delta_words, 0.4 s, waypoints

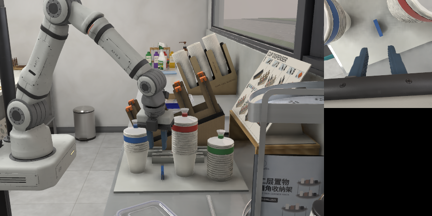R -19 429 1106, 6 98 20, 95 0 -31, 34. Camera 573, 0 26 96, 100 1 0

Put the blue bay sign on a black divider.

R right 11 down 106 away 24 tipaway 0
